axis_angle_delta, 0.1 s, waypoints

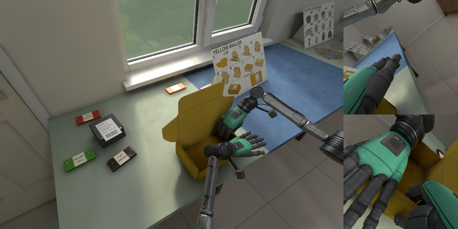R 591 -135 37, 1 0 -100, -3 100 0, 7, tips 14 46 124, 21 68 125, 4 69 125, -13 68 121, -28 68 109. L 488 -132 6, 0 -36 -93, 2 93 -36, 30, tips 55 -104 74, 27 -144 97, 4 -153 102, -18 -145 97, -41 -128 79. Base. Camera 265 330 679, 63 -33 -70, -48 -88 -2

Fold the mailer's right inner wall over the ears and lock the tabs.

right position: 0.2 -0.1 -0.1; rotation: 0.84 0.54 -0.03 0.9; gripper: 0.9; thumb: 0.0 -0.2 0.0; index: 0.0 0.2 0.0; middle: 0.0 0.2 0.0; ring: 0.0 0.2 0.0; little: 0.1 0.1 0.0
left position: -0.3 1.1 3.1; rotation: 0.12 0.99 -0.07 3.2; gripper: 2.9; thumb: 0.0 0.1 0.0; index: 0.0 0.0 0.0; middle: 0.0 0.1 0.0; ring: 0.0 0.0 0.1; little: 0.0 -0.1 -0.3
base: 0.0 0.0 0.0
